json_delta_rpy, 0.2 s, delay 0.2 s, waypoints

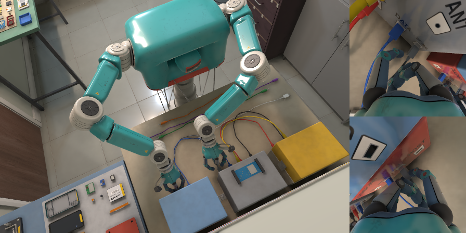R 588 -256 35, 57 4 -82, -82 -5 -57, 0, tips 0 24 80, 12 0 123, 0 -5 97, -12 0 123. L 566 -62 39, 57 1 -82, 82 4 57, 0, tips 0 -24 80, 20 0 123, 0 5 97, -20 0 123. Base. Camera 774 -205 1021, -46 6 -89, 36 92 -13

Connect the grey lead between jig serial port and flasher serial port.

{"right": {"position": {"x": 2.3, "y": 1.7, "z": 0.5}, "rotation": {"roll": -1.6, "pitch": -0.1, "yaw": -0.5}, "thumb": {"thumb_x": 0.0, "thumb_y": -0.8, "thumb_z": 4.3}, "index": {"index_x": -14.9, "index_y": 0.0, "index_z": -8.6}, "middle": {"middle_x": 0.0, "middle_y": -7.1, "middle_z": -12.1}, "ring": {"ring_x": 14.9, "ring_y": 0.0, "ring_z": -8.3}}, "left": {"position": {"x": 1.1, "y": 0.6, "z": -0.2}, "rotation": {"roll": -0.2, "pitch": 0.2, "yaw": 0.4}, "thumb": {"thumb_x": 0.0, "thumb_y": 0.9, "thumb_z": 4.6}, "index": {"index_x": 0.4, "index_y": 0.0, "index_z": -0.7}, "middle": {"middle_x": 0.0, "middle_y": 6.0, "middle_z": -11.3}, "ring": {"ring_x": 0.1, "ring_y": 0.0, "ring_z": 0.0}}, "base": {"forward": 0.8, "left": -0.1, "turn_left": 0.1}}
